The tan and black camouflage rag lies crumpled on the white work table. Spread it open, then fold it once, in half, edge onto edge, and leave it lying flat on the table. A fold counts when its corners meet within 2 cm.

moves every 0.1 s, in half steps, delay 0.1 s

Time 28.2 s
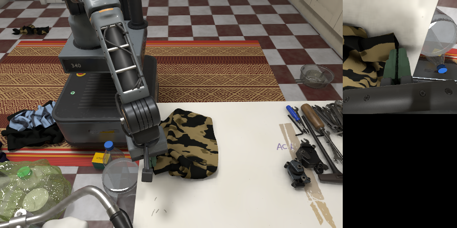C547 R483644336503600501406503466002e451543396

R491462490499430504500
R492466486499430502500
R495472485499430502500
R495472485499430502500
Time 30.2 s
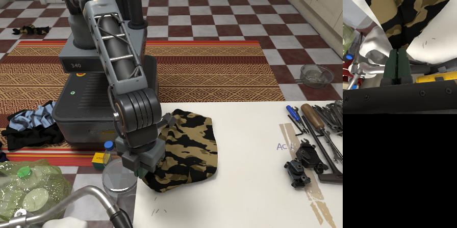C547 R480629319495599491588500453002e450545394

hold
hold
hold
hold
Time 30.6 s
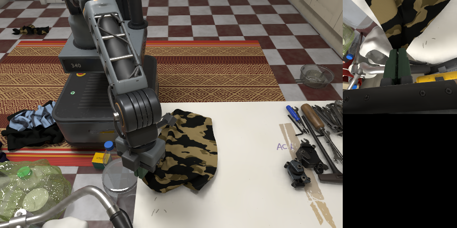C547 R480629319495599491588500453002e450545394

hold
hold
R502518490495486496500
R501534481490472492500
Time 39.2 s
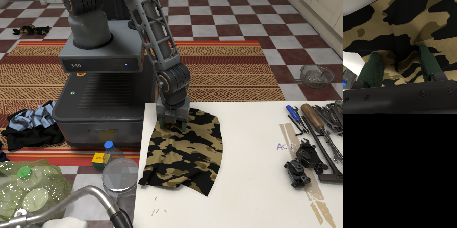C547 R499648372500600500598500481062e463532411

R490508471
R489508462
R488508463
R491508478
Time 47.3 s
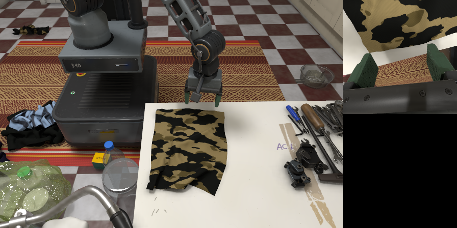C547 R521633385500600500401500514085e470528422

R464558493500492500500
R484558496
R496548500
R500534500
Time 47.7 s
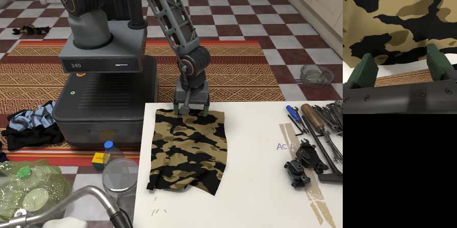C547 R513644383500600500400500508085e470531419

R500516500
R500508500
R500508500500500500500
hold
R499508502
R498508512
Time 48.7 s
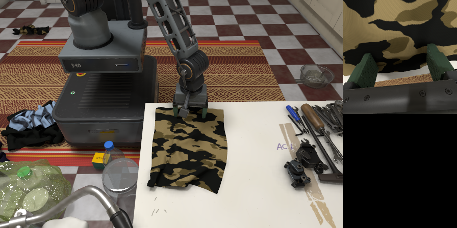C547 R513648387500600500400500508085e471532419

hold
hold
R499504502
R499486502
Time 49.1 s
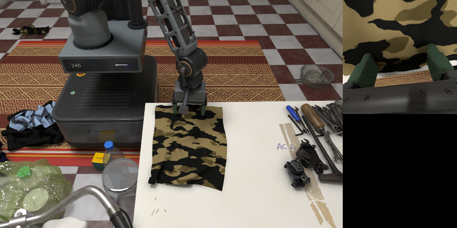C547 R512648389500600500400500507084e471531420

R496464500500498500500
R482448485500482500500
R463446467500462500500
R445454452500446500500
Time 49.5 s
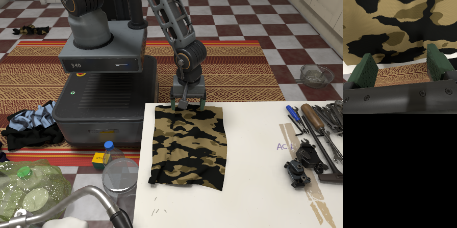C547 R510640387500600500400500498085e468527422

R435464446500436500500
R432472442500432500500
R433474441499432502500
R439476445499438502500
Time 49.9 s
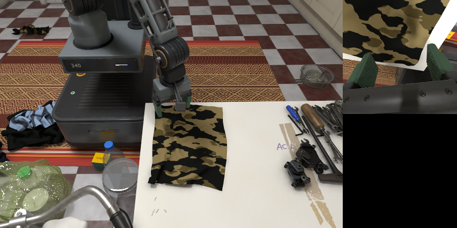C547 R496631375501600500412501453085e458521419

R450480458500450500500
R471490474500470500500
hold
hold
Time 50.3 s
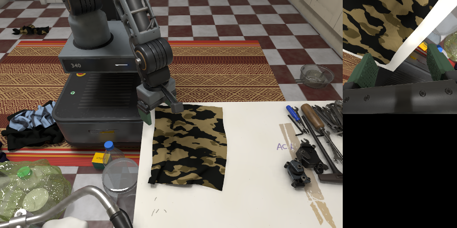C547 R488628368500600500429500429085e452519416

hold
R502506473500520500461
R503512446500542500500
R504516427500556500500
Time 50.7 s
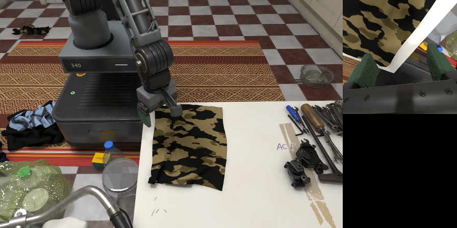C547 R488628364500600500423500436085e452520415

R503516422500560500500
R503518418500562500500
R503518418500562500500
R505516419498560499500
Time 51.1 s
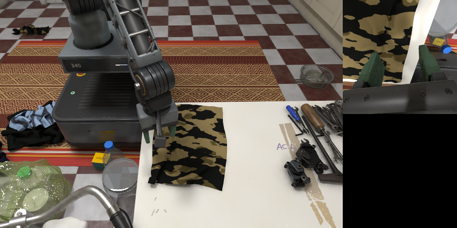C547 R489632347500600501403500475056e453530406

R505518419498560499500
R504526420500560500500
R503536424500558500500
R503552448497540501500
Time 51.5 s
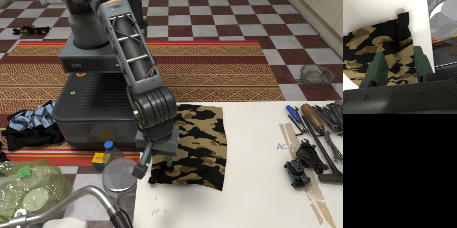C547 R490636330500600501402500520046e454544396

R502562473497520501500
R502556490498508499500
R501540496
R501520498
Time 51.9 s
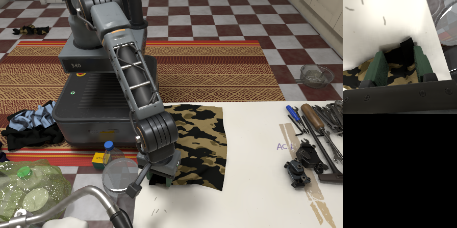C547 R490647325500600500406500534046e455559392

hold
hold
R500508500500492500532
R503508499500484500500
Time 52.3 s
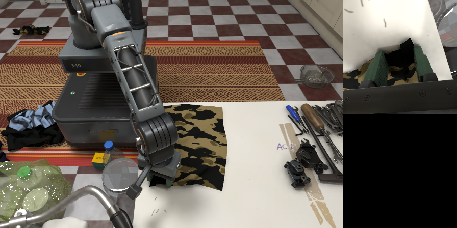C547 R490648324500600500406500534046e455560391

R503508499502482501500
R503508499502482501500
R500508500501488498500
hold
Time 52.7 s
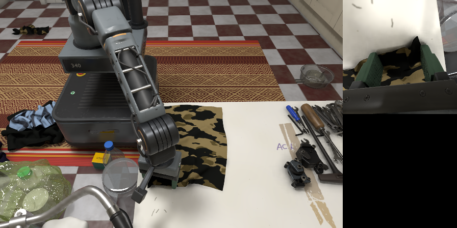C547 R491648324500600500403500522070e455562391

R499508502
R499506502
R499492502
R501472503500500500500
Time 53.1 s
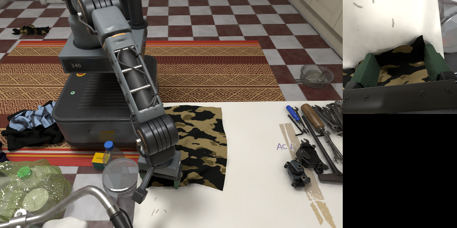C547 R491648324500600500402500522077e455561391

R505448510500510500500
R508436520500522500500
R513440535500538500500
R517450547500550500500
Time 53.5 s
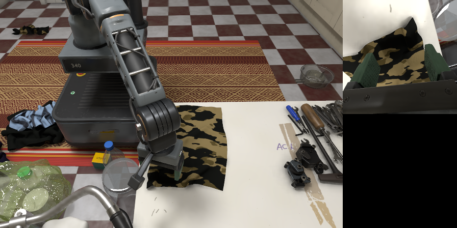C547 R492637327500600500405500533078e455553393

R518460549500552500500
R516468542502544501500
R510482525502528501500
hold
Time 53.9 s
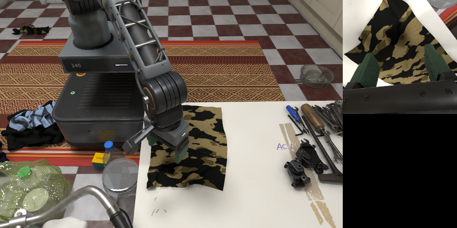C547 R495628336500600500422500563078e456540400

hold
hold
R517510483492484505488
R536516466485466511500
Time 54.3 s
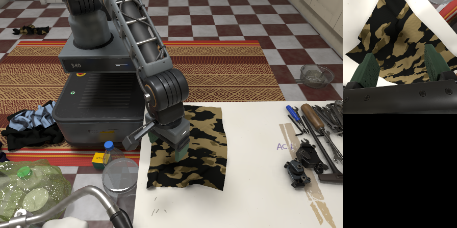C547 R496628336500600500423500564078e456539400

R550524457480456514500
R554526452476452512500
R554536452473450509500
R553546456474454507500
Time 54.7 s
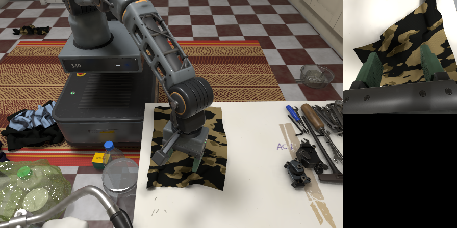C547 R506633327493598483406500535066e463550399

R536556471482470504500
R518562485490486503500
R505552493
R501538498
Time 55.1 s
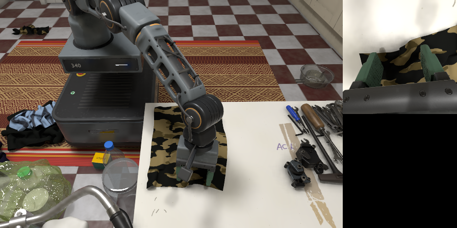C547 R513644322494596472402499517066e467564398

R500518500
hold
hold
R506508500500498500529
R515510499500496500500
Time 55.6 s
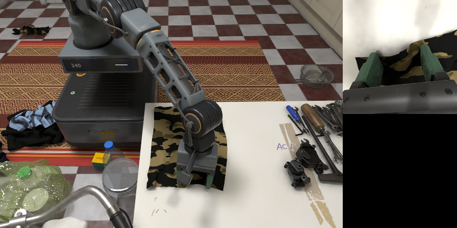C547 R513647322495596471401500517065e467567398

R520510499
R517510500500496500500
R510510502
hold
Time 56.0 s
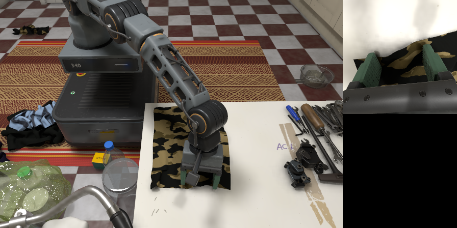C547 R516647321496595471401500514077e468571398

hold
R498506499
R498488499
R497466501502498501500
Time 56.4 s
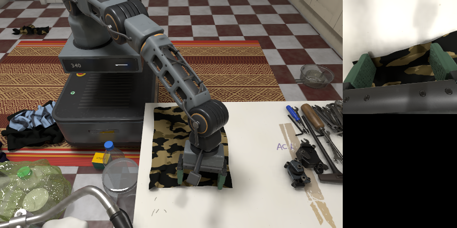C547 R517646321496596471401500514094e469572398

R492450505506478500500
R482450508511456500500
R474462512515442499500
R473478515516436502500
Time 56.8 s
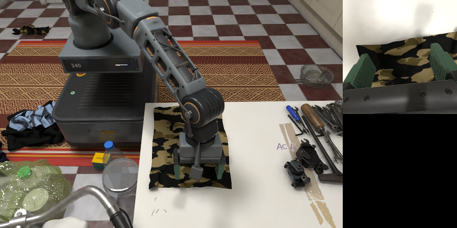C547 R514637323501597475400500493094e466561398

R470484517518432504500
R468484516517432506500
R467486515516432508500
R467486515513432511500
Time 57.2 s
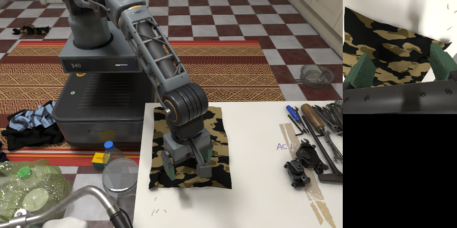C547 R508633326507599490415500447094e461553397

R467486515512432513500
R469486514510438512500
R479492509507460509500
hold
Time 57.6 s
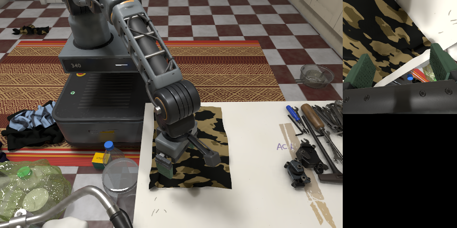C547 R501629329501600499448500415094e459550396

hold
hold
R504506484494482487460
R509510469488464474460
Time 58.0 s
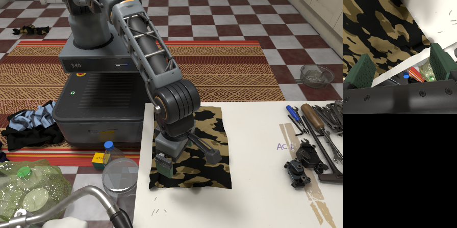C547 R501629329500600500452500412094e459550396

R511512464488456470460
R514514469490454469500
R516522470493456467460
R521530472496462471460
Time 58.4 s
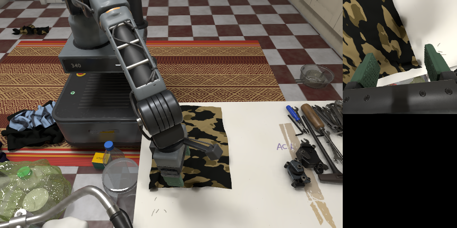C547 R503632322523597496482500402073e455552394

R522540482498476482460
R517542494498490493500
R511528500
hold
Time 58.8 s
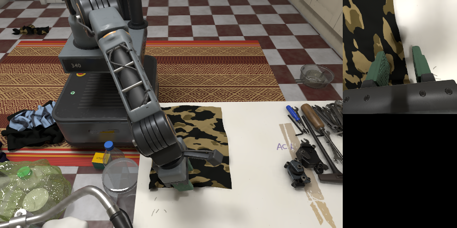C547 R507639319534594499497500400037e454563390

hold
hold
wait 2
R508510496501500498500
R516518497500500496500
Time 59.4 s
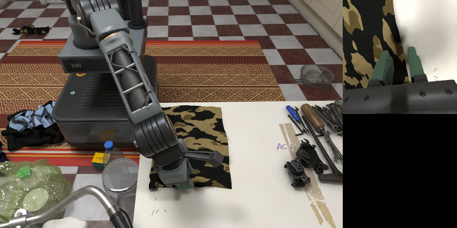C547 R508639319534594499497500400028e455564390

R516528497500500494500
R514526497
R507528498
R503524499
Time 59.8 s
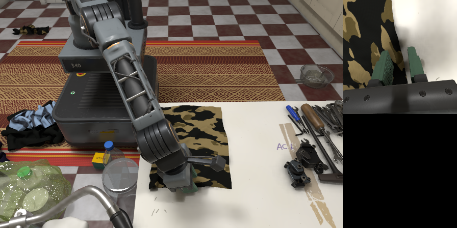C547 R510644318537593499497500400028e455570390

R500518500
hold
hold
R500508500500500500472
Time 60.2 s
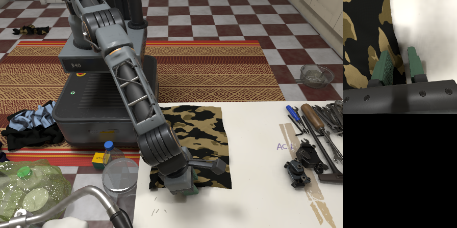C547 R511646318537593499497500400028e455573390

hold
hold
hold
hold
hold
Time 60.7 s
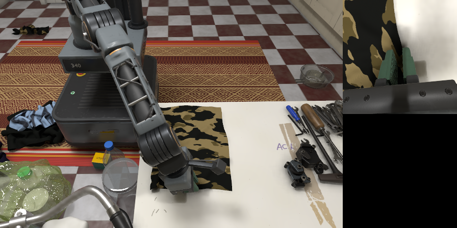C547 R511646318537593499497500400008e455573390

hold
hold
hold
hold
R501484513494500500500
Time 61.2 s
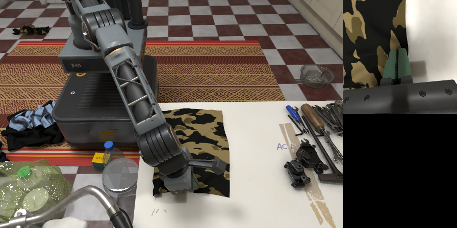C547 R511646318537593499497500400002e455573390

R502458529487500500500
R504434542485500501500
R503432548484500503500
R505434555482498502500
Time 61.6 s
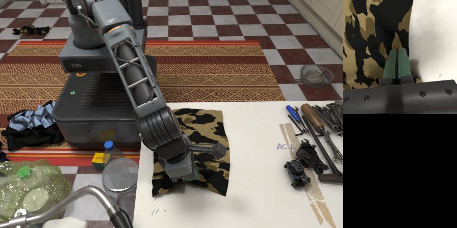C547 R511638323537592492496493400002e456555393

R505440562485498501500
R503446567487498501500
R504450570487498501500
R507454573487498501500
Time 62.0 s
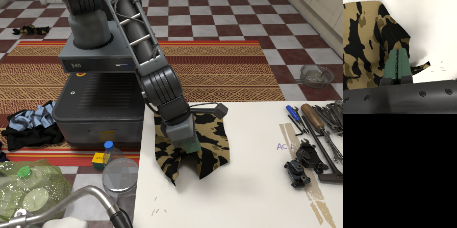C547 R512625336537591481498480402002e455533404

R506462575485500499500
R507486579485498501500
R507514579485498501500
R507538573485498501500
